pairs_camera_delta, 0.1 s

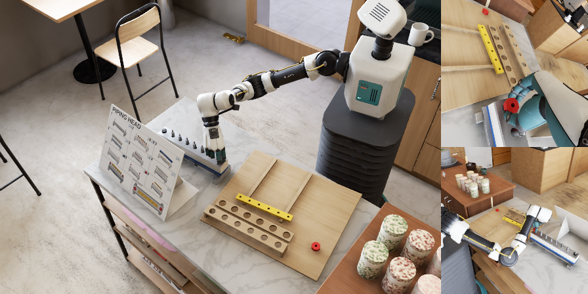R -2 39 1667, 6 69 73, 18 71 -68, 22, tips 15 26 124, 23 64 125, 5 63 125, -10 40 61, -21 40 56. Base. Camera 2160, -6 -69 -73

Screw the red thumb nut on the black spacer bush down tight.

position x=-1 y=+0 z=+0 rotation rx=+1.2 ry=+13.8 rz=+14.4 grip=-15 thumb thumb_x=+3 thumb_y=+34 thumb_z=-14 index index_x=-2 index_y=-20 index_z=-7 middle middle_x=+0 middle_y=-19 middle_z=-9 ring ring_x=+0 ring_y=+0 ring_z=-3 little little_x=+0 little_y=+0 little_z=-2 | base forward=+0 left=+0 turn_left=+0.0
